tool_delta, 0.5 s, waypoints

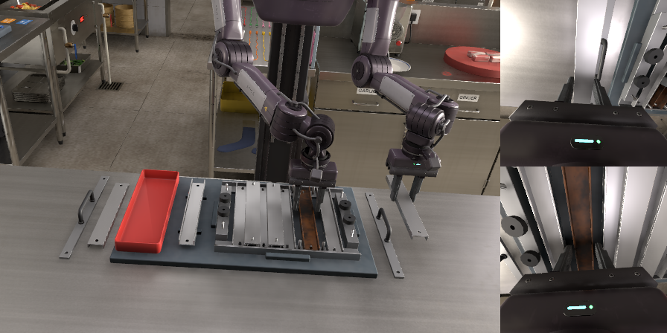R 189 693 957, -1 100 0, -100 -1 1, 44. L 422 646 954, 0 100 0, -100 0 1, 35. Base. Camera 739, 3 52 85, 100 -7 0

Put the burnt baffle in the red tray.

R500501507501500500500 L500498499500500500465 B500500500
